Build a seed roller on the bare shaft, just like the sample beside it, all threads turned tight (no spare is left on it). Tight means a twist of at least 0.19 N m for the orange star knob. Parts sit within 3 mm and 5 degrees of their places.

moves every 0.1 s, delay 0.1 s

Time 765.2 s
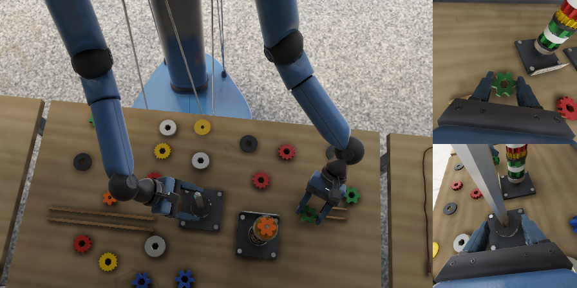C572 R481784295573567489485500401069e420730377 L559793287461567437415500552050e538731386

R488476532500508500497 L470459513500510500500
R498484541500510500500 L464460515499512500500
R507493546500511499500 L462462516499513500500
R511501547500512499500 L461463514500514501500
R512505547500512500500 L460463511500515501500
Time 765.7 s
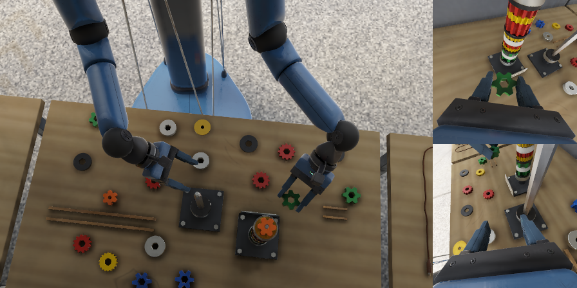C572 R482779319569567474465500406066e413737406 L539771295448567447429500570050e530735395

R512507546500512500500 L458464508500516501500
R512509542500513499500 L458464505500516501500
R511514527500512499500 L458463500500516500500
R508519510500511499500 L458463497500516500500
R503521493501509500500 L458465494500515501500
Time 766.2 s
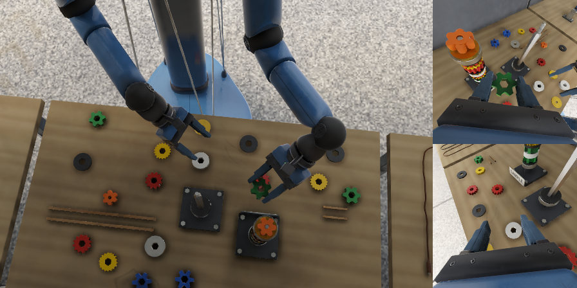C572 R488785334563567460446499416066e404736421 L519753297436567463450501587050e528734390

R499521482501506500500 L457467492500514501500
R499517484500503500500 L455471492500514501500
R499513494500502500500 L453475493500513501500
R499508499 L455483496500510500500
R499505501 L460492499500507500500
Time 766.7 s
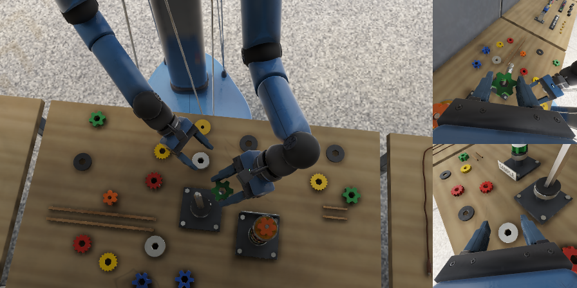C572 R487794328560567456441500419066e407737418 L494739293429567479472500596050e525730378

L471498500500505501500
L482501499
L490501499500501500500
L495501500
L498500500
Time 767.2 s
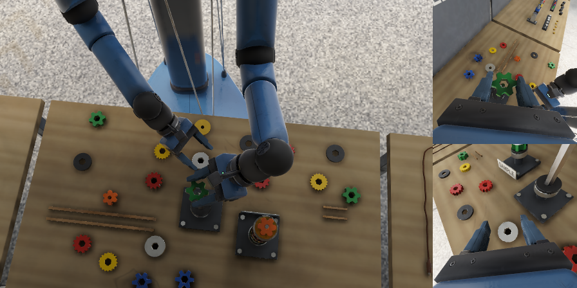C572 R487794328560567456441500419066e407737418 L484739293428567483477500597050e522730376

hold
hold
hold
L500504500
L500509500500499500500
L500516500
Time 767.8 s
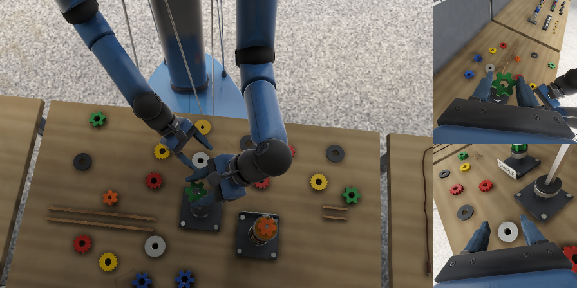C572 R487794328560567456441500419066e407737418 L484740293428567483477500597050e522730377

L500521500
L500520501
L500518501
L500517500
L500519500
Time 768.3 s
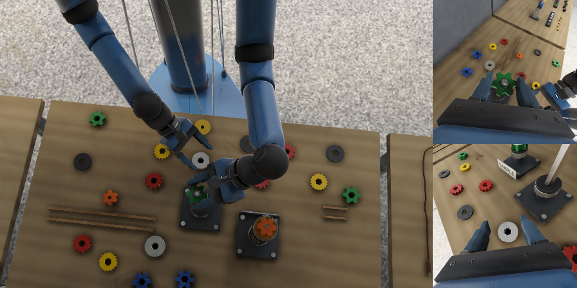C572 R487794328560567456441500419066e407737418 L484751293428567482476500597050e521731380

L500526500
L500533500
L500539501
R500500500 L500543500
R500504500 L500544500
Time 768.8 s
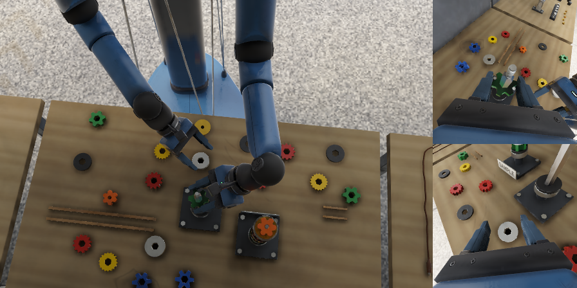C572 R487794328560567456441500419066e407737418 L484771293428567483476500597050e521732383

R500510500500499500500 L500542500
R500517500 L500535500
R500521500500498500500 L500527500
R500518500 L500518500
R499512500 L500510500
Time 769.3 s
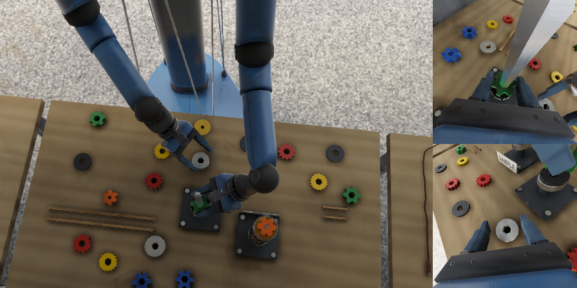C572 R487803328561567458443500418066e409737415 L484789293428567482476500597050e521732381

R499506500 L500504501
hold
hold
R500500501500500500460 L500500500500500500519
R500500501500500500460
R500500500500500500460
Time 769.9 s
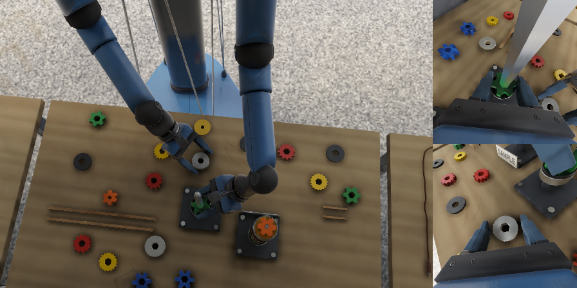C572 R487805328561567458443500418066e409737415 L484790293428567482476500597050e521731381

hold
R500499500500500500460
R500499500500500500490
R500500500500500500490
R500500500500500500490
hold
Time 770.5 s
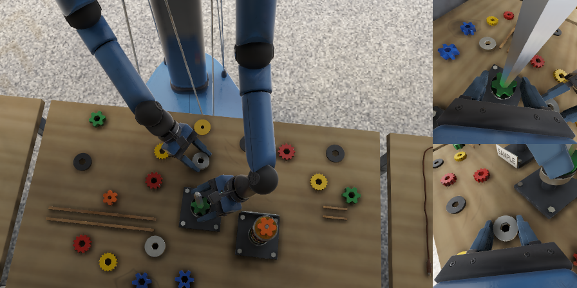C572 R487805328561567458443500418050e409737415 L484790293428567482476500597069e521731381

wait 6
R500494500 L504496501
R500486500 L509491502
R500476499 L518486504500499500500
R500465496499501500500 L527483506500497500500
R499456491499502500500 L538485506500492500500
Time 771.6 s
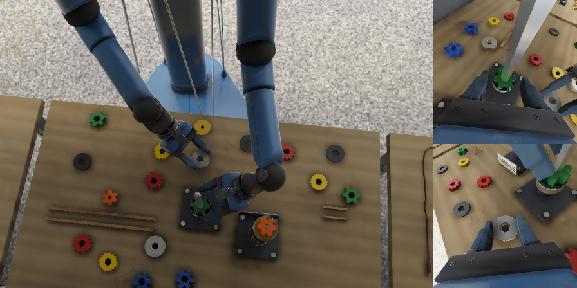C572 R487794327561567457442500418050e407737417 L492784294429567481474500597069e523733384

R499452487500503500500 L546490505500486500497
R498450484500503500500 L549495503500484500500
R498450482500503500500 L547499502500483500500
R498450481500504500500 L545502502500482500500
R498450481500504500500 L543503502500482500500
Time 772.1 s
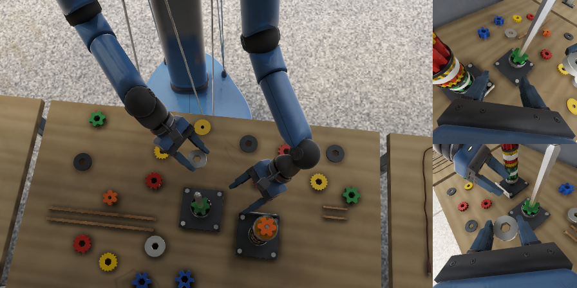C572 R486767319558567453437500422050e410737414 L517782296437567460446500584066e526735394

R498451480500504500500 L541503501500483500500
R498452478500504500500 L539503501500483500500
R500455474500504500500 L538503502500482500500
R502460469500503500500 L539503501500482499500
R504473466500502500500 L538503501500483499500
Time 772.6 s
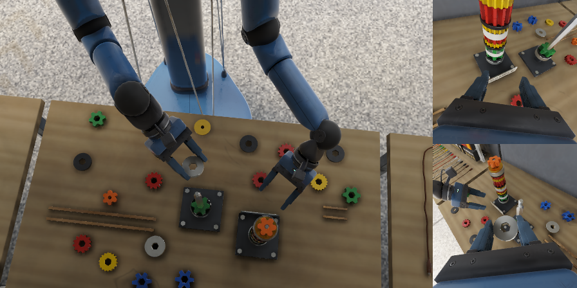C572 R486740303554567449432500427050e418736398 L542784297456567440419500559066e527736400

R506486466500502500500 L538503502500483500500
R506496473 L538503502500482500500
R504500482 L539503502500482500500
R502501491 L540502502500483499500
R501500496 L541502503500483499500
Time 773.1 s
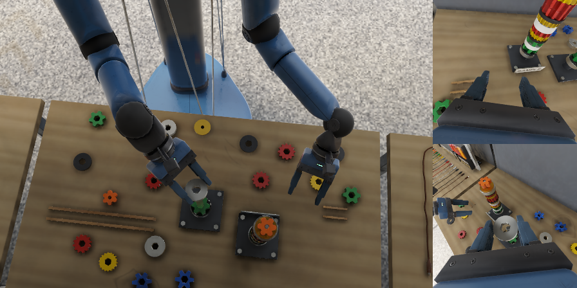C572 R488739292554567449431500428050e424733387 L562785298476567430405500533066e527736402

L541503503500482500500
L544504503500482500500
L547504502500483500500
L548506503500483500500
R500500500 L543509503500485499500
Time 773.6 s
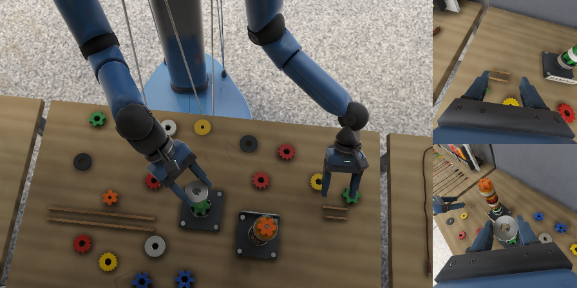C572 R488739292554567449431500428050e424733387 L589788300502567425400499497066e532735400

L535511503500489499500
L521512502501493500500
L509511501501496500500
L502509500
L500505500
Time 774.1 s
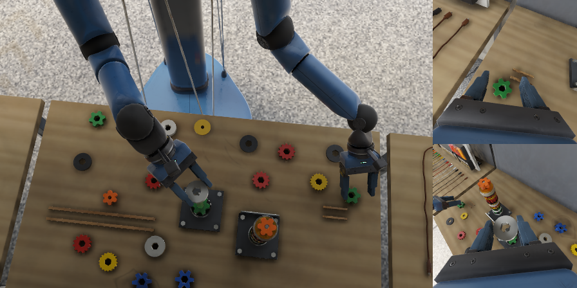C572 R488739292554567449431500428050e424733387 L597794300509567426401500488066e536734397

hold
hold
hold
R500504500
R499510500
R499517500
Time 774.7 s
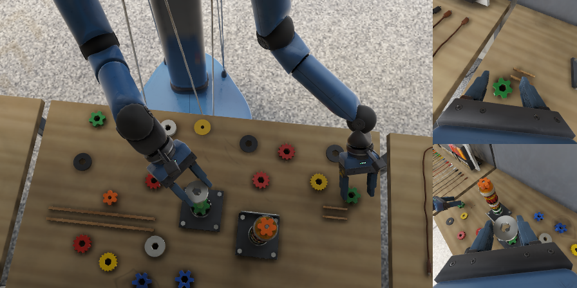C572 R488740292554567449431500428050e423733387 L597794300509567426401500488066e536734397

R500522500
R500522501
R500519501
R500520500
R500525501
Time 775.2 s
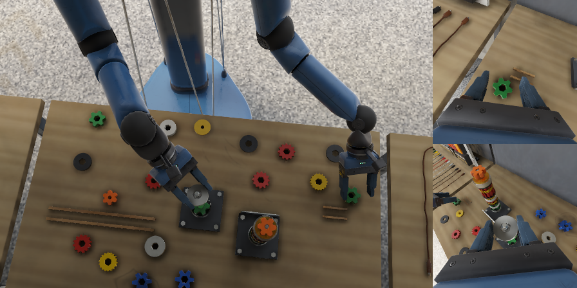C572 R488753292553567448431500428050e422734391 L597794300509567426401500488066e536734397

R500533501
R500541501 L500501500
R500545501 L500504500
R500545501 L500509500
R500540501 L500517501
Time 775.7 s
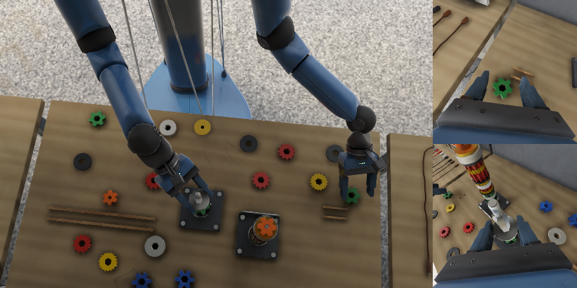C572 R488772292554567448431500428050e420735393 L597796300509567427401500488066e536734396

R500532501 L500522501
R500521501 L500519502
R500511501 L500512501
R500504501 L500505501
hold
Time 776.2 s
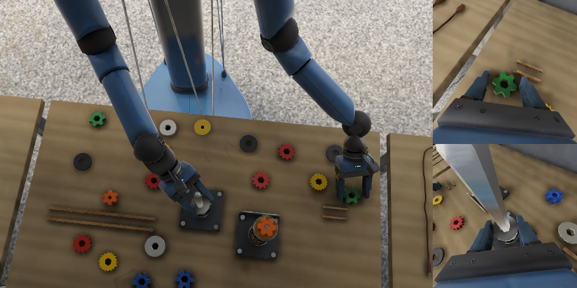C572 R488786292554567448431500428050e421735393 L597805300509567426401500488066e539733394

L499500501
R500500501500500500519 L499500500500499500460
L500500500500499500460
L500500501500500500460
hold
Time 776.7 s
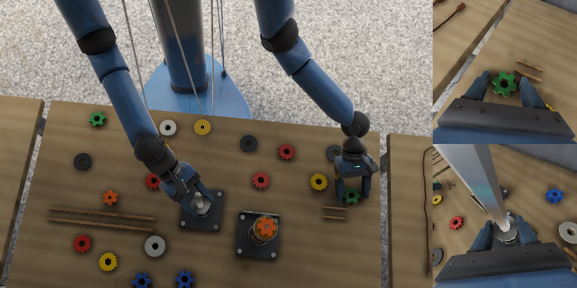C572 R488786292554567448430500428050e421735393 L597805301510567427401500487065e538733394

L500499500500500500460
L500499500500500500490
L500499500500500500490
R500499500 L500500500500500500490
hold
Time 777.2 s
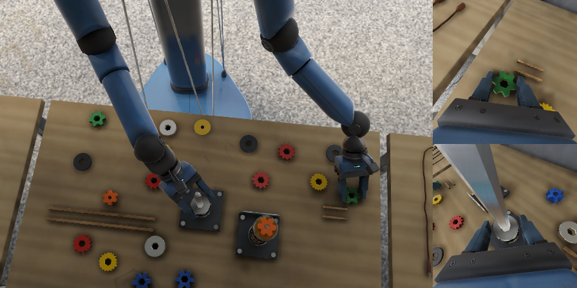C572 R488786292554567448431500428069e421735393 L597805301509567427401500487050e538733394

hold
hold
hold
R497496503 L500494501
R493492506 L499486501
R486486510 L494475500499502500500
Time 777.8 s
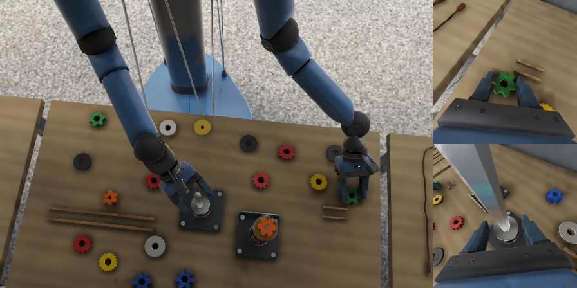C572 R486784293554567448431500428069e420735395 L597802301509567427401500487050e537734395

R478482512500501500500 L486466499499504500500
R466486506500503500500 L473464498500507500500
R455493496500505500497 L462465497500510500500
R452501486500506500500 L456467497500512500500
R454507479500507500500 L453470497500514500500
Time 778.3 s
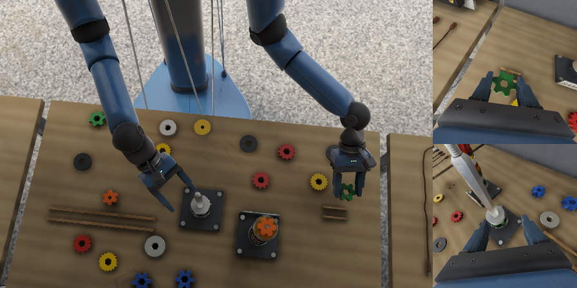C572 R469778294551567445427500432069e414737402 L583785300501567426400500499050e528736402

R457509475500507500500 L452472496499515500500
R458508472500508501500 L451472496499515501500
R459507469500508501500 L451472496500516501500
R461508467500508500500 L451472497500517501500
R463507464500508500500 L451472497500517500500
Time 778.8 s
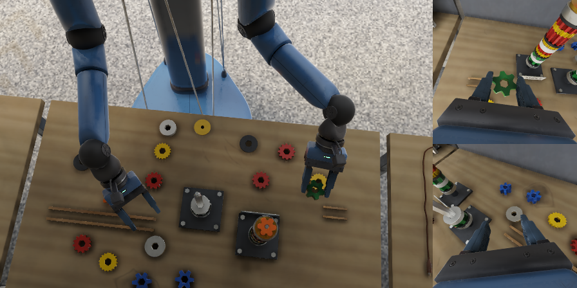C572 R446783279543567439418500442066e413735392 L557769298480567429404500527050e524737406

R464507463500508501500 L450472497500517500500
R465508464500508501500 L451472497500517501500
R466509465500507500500 L451472497500518501500
R471511470500505500500 L451471497499517501500
R478512477500504501500 L451471497499516501500
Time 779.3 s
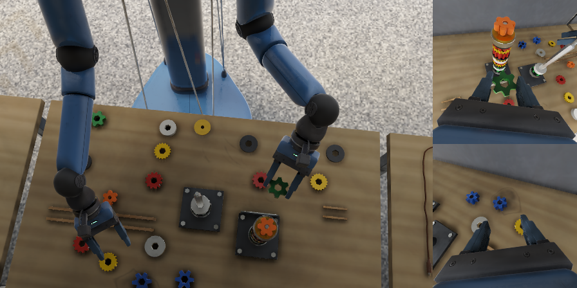C572 R426788259534567434411500454066e410729374 L530754297459567439417500556050e523737403

R487512487500503501500 L451473497500516500500
R494511495 L451474496500515500500
R499509499 L450477496500514501500
R500505500 L450481495500513501500
L453488494500511501500
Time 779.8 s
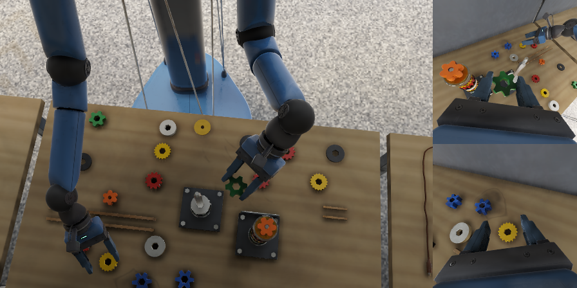C572 R421794254532567433410500457066e408726368 L502740295444567452435500576050e523735393

L459495493500508501500
L470499494500505500500
L481501496500503500500
L490501498
L495501499
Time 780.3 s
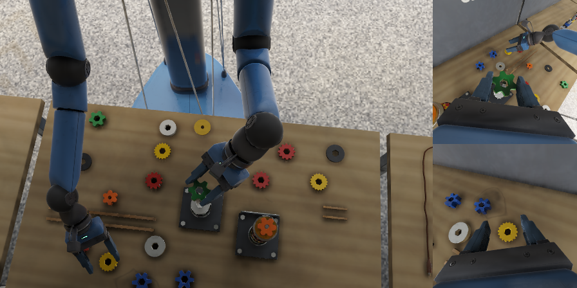C572 R421794254532567433410500457066e408726368 L485739292438567459445500583050e520734388

hold
hold
hold
L501504501
L502509502500499500500
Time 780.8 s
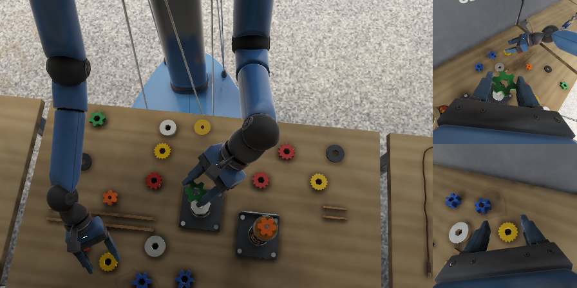C572 R421794254532567433410500457066e408726368 L484740292438567459445500583050e520734388

L501516501
L500521500
L500520500
L500518501
L500519501
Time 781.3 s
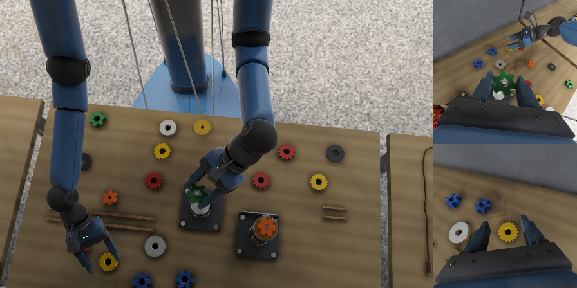C572 R421794254532567433410500457066e408726368 L485751292438566458444500583050e520735393

L501523501
L501529501
L500536501
L500542501
L500543501
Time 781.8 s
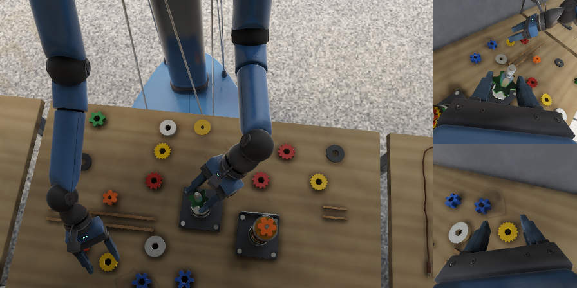C572 R421794254532567433410500457066e408726368 L484767292438567458444500583050e520736396

L501537501
L501530501
L500519501
L500510501500500500519
L501504501
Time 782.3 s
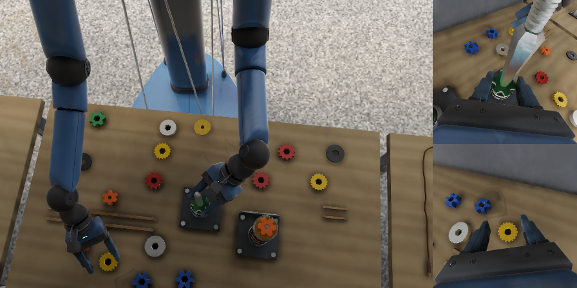C572 R421794254532567433410500457066e408726368 L484782292438567458444500583050e520736396

hold
hold
hold
hold
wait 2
L503496503
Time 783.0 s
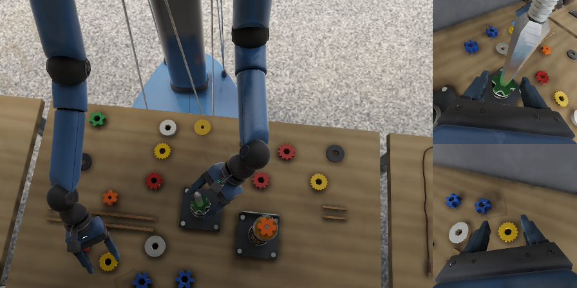C572 R421794254532567433410500457066e408726368 L485782292438567458444500583069e520736396

L508492506500500500503
L516486510
L525482514500499500500
L535486518500497500500
L544493521500495500500
